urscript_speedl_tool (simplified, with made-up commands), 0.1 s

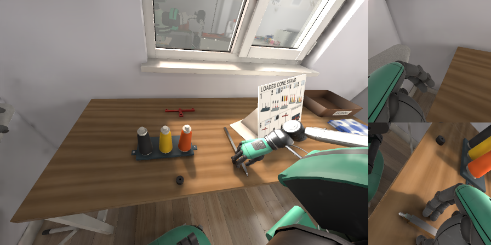R 291 462 252, 0 100 2, -100 0 -9, 31, tips 15 24 124, 23 69 125, 6 70 125, -10 40 66, -21 39 60. L -399 221 199, 29 88 38, 78 1 -63, 58, tips 15 -10 125, 24 -83 126, 6 -83 126, -10 -40 66, -22 -40 59. Base. Head -28 34. Camera 477, 6 69 72, 100 -9 0

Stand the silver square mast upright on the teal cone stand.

right: speedl(in_tool([0.000, 0.000, 0.000, 0.00, 0.00, 0.00]), a=5)
right: rq_move(187)
right: set_thumb([0.001, 0.057, -0.012])
right: set_index([-0.001, -0.024, -0.002])
right: set_middle([0.000, -0.032, -0.011])
right: set_ring([0.000, -0.001, -0.010])
right: set_little([-0.002, 0.001, -0.010])
left: speedl(in_tool([0.000, 0.000, 0.000, 0.00, 0.00, 0.00]), a=5)
left: rq_move(100)
left: set_thumb([0.000, 0.000, 0.000])
left: set_index([0.000, 0.000, 0.000])
left: set_middle([0.000, 0.000, 0.000])
left: set_ring([0.000, 0.000, 0.000])
left: set_little([0.000, 0.000, 0.000])
set_base([0.000, 0.000, 0.00])
set_head([0.00, 0.00])
